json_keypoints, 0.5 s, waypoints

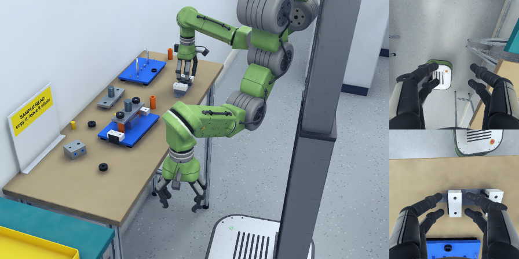R 401 -283 919, 0 0 -100, 11 99 0, 43, tips 18 -30 147, 18 29 146, -18 29 146, -18 -29 146. L 223 505 986, 0 0 -100, 100 6 0, 60, tips 18 38 147, 18 -38 147, -18 -38 147, -18 38 147. Base. Camera 4 1370 1836, 17 -80 -57, -97 -23 2
{"right": {"points": [401.5, -283.4, 1039.4, 398.0, -314.6, 919.4, 404.9, -252.2, 919.4], "thumb": [18.4, -29.7, 146.6], "index": [18.4, 29.1, 146.5], "middle": [-18.4, 29.1, 146.5], "ring": [-18.4, -29.1, 146.5]}, "left": {"points": [223.4, 504.7, 1105.9, 263.3, 507.2, 985.9, 183.4, 502.3, 986.0], "thumb": [18.4, 38.1, 146.8], "index": [18.4, -37.9, 146.9], "middle": [-18.4, -37.9, 146.9], "ring": [-18.4, 37.9, 146.8]}, "base": [0.0, 0.0, 0.000]}

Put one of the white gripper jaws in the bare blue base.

{"right": {"points": [401.2, -283.2, 1039.2, 399.0, -304.5, 919.3, 403.7, -262.0, 919.2], "thumb": [18.4, -16.1, 144.1], "index": [18.4, 13.1, 143.0], "middle": [-18.4, 13.1, 143.0], "ring": [-18.4, -13.1, 143.0]}, "left": {"points": [223.2, 504.8, 1105.8, 263.3, 507.4, 985.9, 183.2, 502.5, 985.8], "index": [18.4, -38.2, 146.9], "middle": [-18.4, -38.2, 146.9], "ring": [-18.4, 38.3, 146.9]}, "base": [0.0, -0.1, 0.000]}
